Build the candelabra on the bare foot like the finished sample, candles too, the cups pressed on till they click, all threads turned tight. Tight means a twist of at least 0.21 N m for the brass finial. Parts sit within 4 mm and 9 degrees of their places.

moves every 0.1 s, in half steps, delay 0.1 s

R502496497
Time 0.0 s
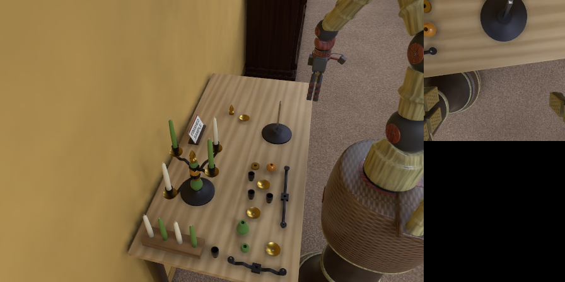C544 R594707542500600500534500594132e613563472

R497500490500498500500
R489504481500496503460
R476512463502490504460
R463520443501482506460
R451530423501476508460
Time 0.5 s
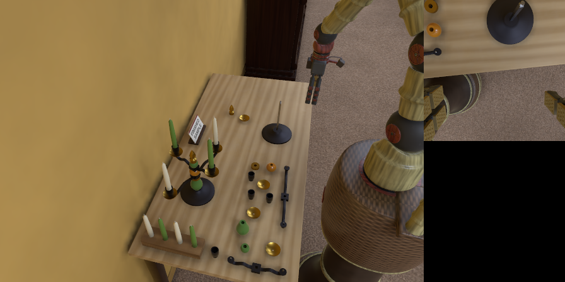C544 R589710535498600500527501596115e612562469

R444534416500474510460
R441536410500474510463
R440536412500474513500
R441538410500474513500
R441536410499472512500
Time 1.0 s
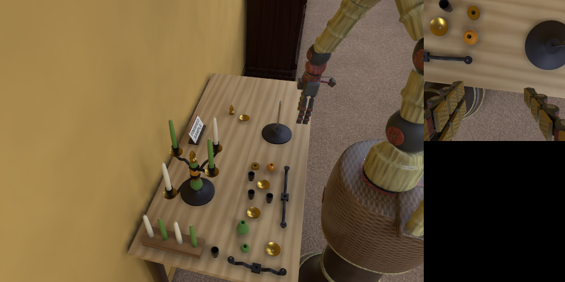C544 R574720513489599499504501600069e606563463

R439536409499472512500
R439536409499472512500
R441536410499472512500
R441536410497472513500
R441536410496474512500
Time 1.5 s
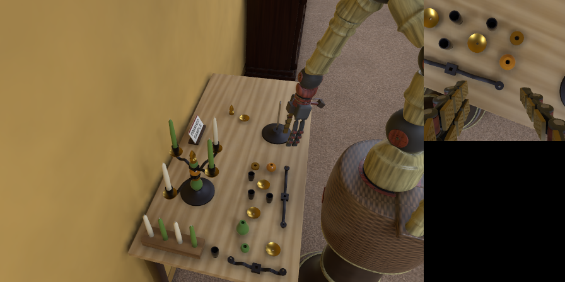C544 R559731490482598494479502598069e599569458

R439536409496474512500
R438536411496472512500
R439538409496472512500
R440536412496472512500
R440536412496472512500
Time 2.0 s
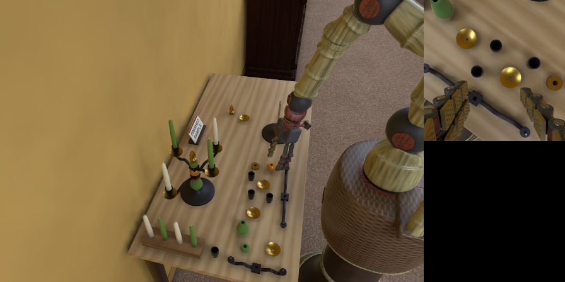C544 R544741467477596486456502590069e592579449

R440536412494472513500
R441536410493474512500
R440534412493474512500
R440536412493472512500e459548478
R441536413494472511500
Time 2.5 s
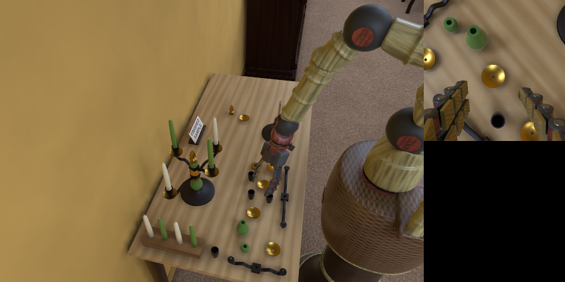C544 R528751444473593476436501576069e585591441

R443534417493474509500
R450526430493478509500
R462522442494484508500e464536487
R474514459495488506500e465524493
R484508475496492505500
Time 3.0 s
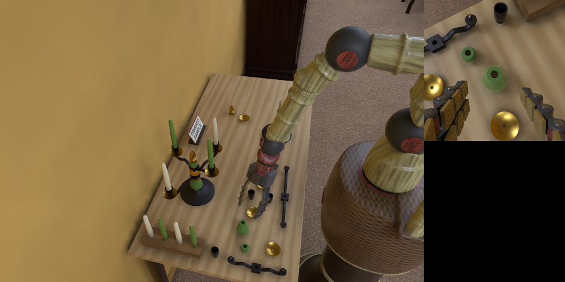C544 R517759426473591467423501564069e575600437

R492502491
hold
hold
R503496500
hold
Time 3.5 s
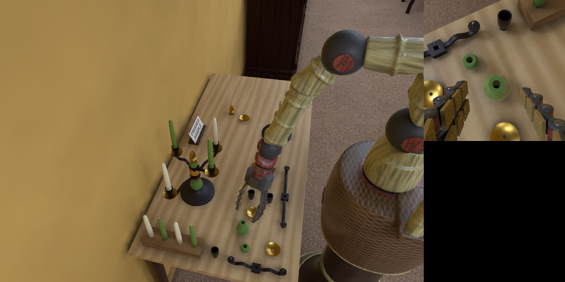C544 R516760425473590466422500563069e575602436

hold
hold
R504494501
hold
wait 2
R503498502
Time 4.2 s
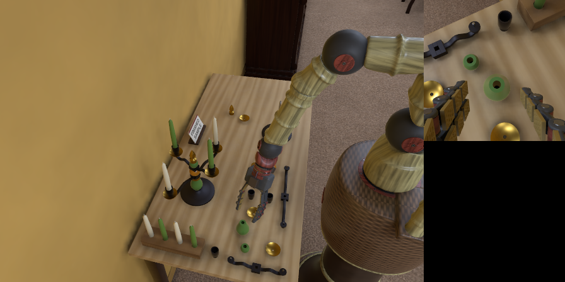C544 R516759425473590466422500563069e575601436

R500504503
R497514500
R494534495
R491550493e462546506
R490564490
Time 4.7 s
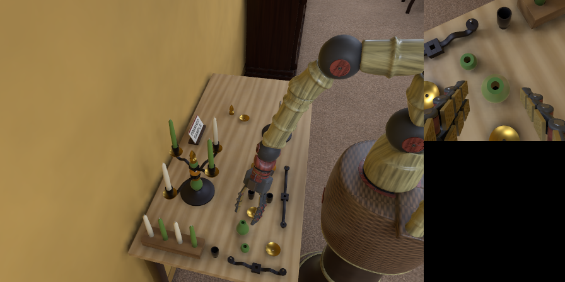C544 R515766424473590466422500563069e571607437

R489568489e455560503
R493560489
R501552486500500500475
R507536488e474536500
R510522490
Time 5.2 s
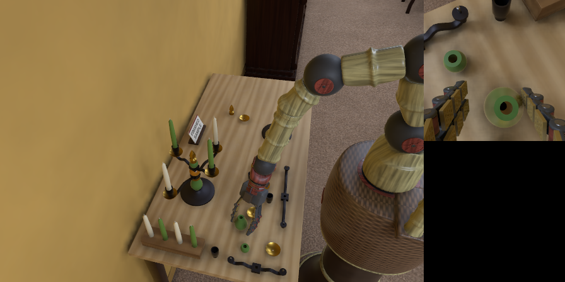C544 R511780421471590467422498563069e565619436

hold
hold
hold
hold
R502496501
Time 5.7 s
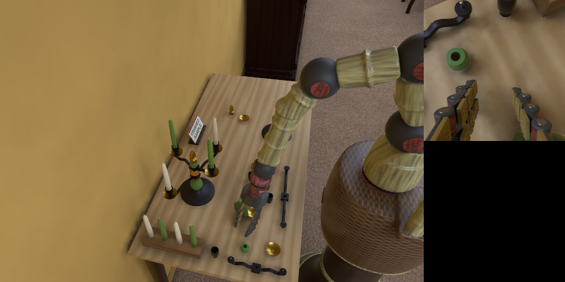C544 R512781421472590466422500563044e564620436

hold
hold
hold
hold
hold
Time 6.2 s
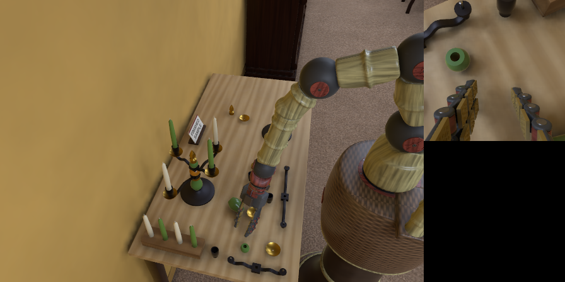C544 R512781421472590466422500563044e563620436

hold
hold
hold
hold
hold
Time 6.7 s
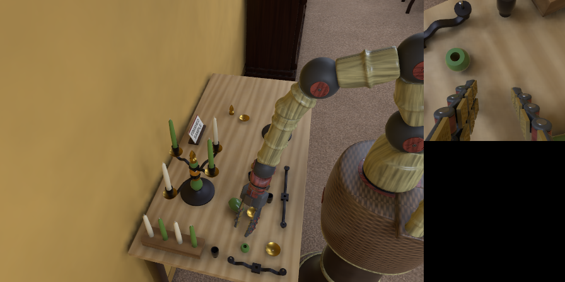C544 R512781421472590466422500563044e563620436

R502494501500502497528
R502490504502506491500
R501482506502510484500
R499476507503516477500
R501472508505520471500
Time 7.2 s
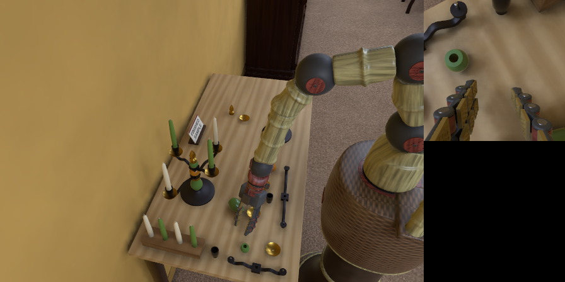C544 R512778422480593469427507568050e557615436

R501472508506522469500
R500472510508522471500
R503472510508522471500
R503474510509522476500
R503478510509520479500
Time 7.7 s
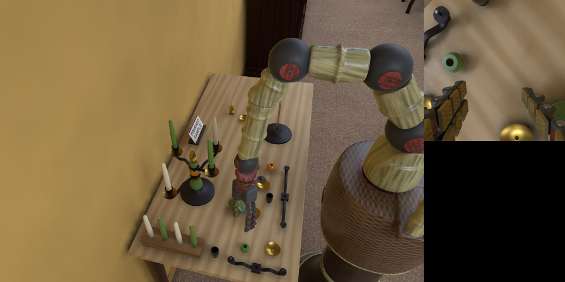C544 R511772424498598478445517582072e539603435

R504480508509520482500
R503480510511520483500
R501480508511522486500
R501482508513522487500
R503482510513522490500
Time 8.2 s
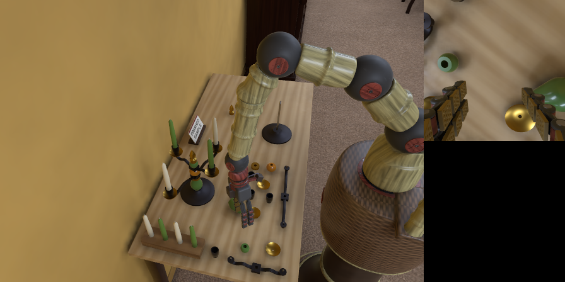C544 R511768426509599487464515592072e534598432

R501484511513522493500
R501484511514524496500
R501486511515524497500
R501486511516524500500
R501488511516524502500
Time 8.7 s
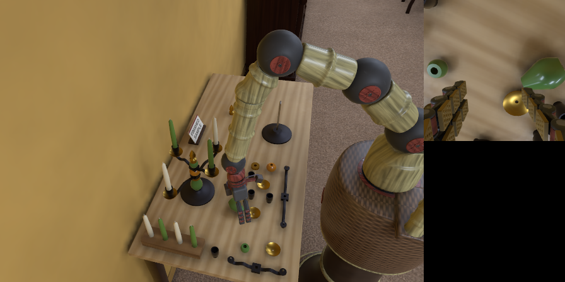C544 R511764429511599498484504599072e534595428

R502488514518524504500
R502490514518526506500
R502490514517526511500
R503492512517526514500
R502492514518526516500
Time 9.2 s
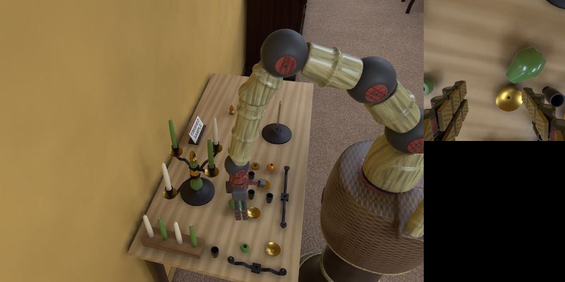C544 R511763433504599512509487599072e536593424

R502494514518526519500
R502494517517528521500
R502496517517528524500
R502496517516526525500
R503498515515526527500
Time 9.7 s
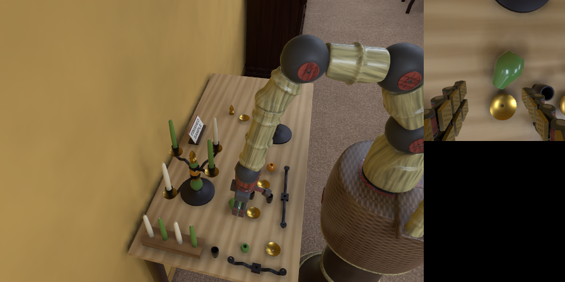C544 R510762436490596526533479592072e550596419

R503498515513526528500
R503498515514524531500
R502498517512522533500
R503500515511522531500
R505500517510522533500e533534488
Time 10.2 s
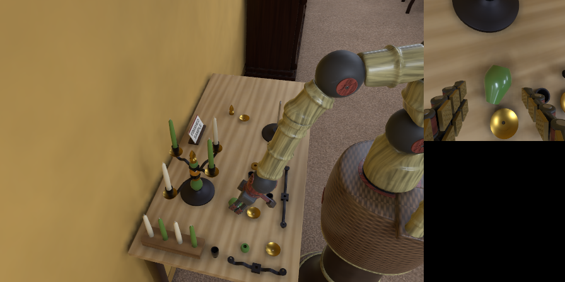C544 R509762440472587540557482580072e570606416

R505500517510520533500e507528488
R502500514508518532500
R502502514508516529500e506530489
R503496512505514527500e495524491
R505498509504512521500e486518492
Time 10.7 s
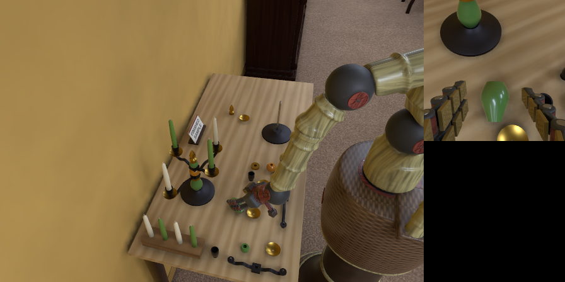C544 R509763443457575550572495569072e573612413

R504498508503508515500e487514494
R503498505503504510500e487510497
hold
hold
hold
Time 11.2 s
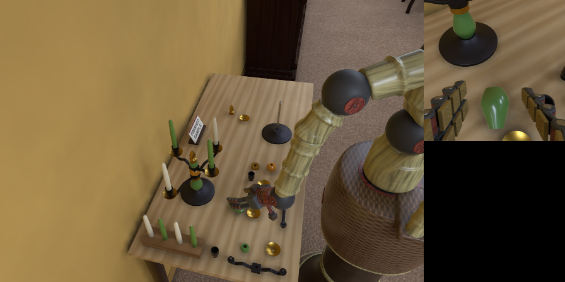C544 R509763444453571553575500567073e571614412

R500500503
R498504506500498500500e488508503
R497514510e475512506
R496520512499496502500e467518507
R494530511e464526507
R495534509e465534506
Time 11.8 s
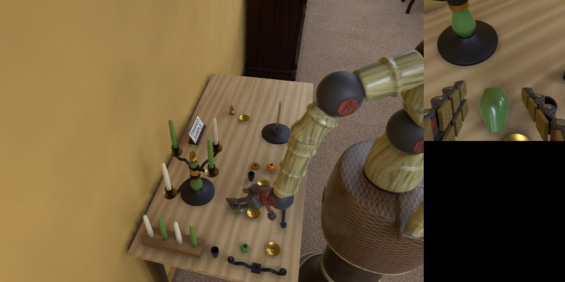C544 R508767446452571552573500568072e566617413

R498540506500498500500
R499538507
R501536506
R499534504
R500528503
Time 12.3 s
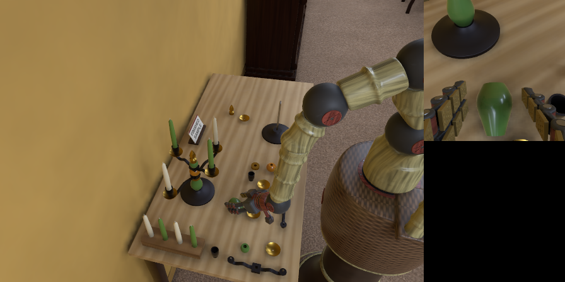C544 R506777448451571552573500569072e561627414

R500520503500500500472
R503510502
R502502501
hold
R502498501
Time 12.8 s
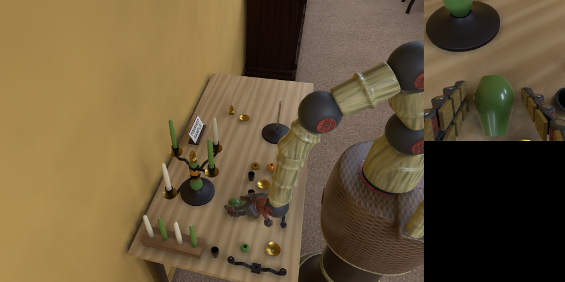C544 R506782448452571552573500569065e560630414

hold
hold
hold
hold
R502488501
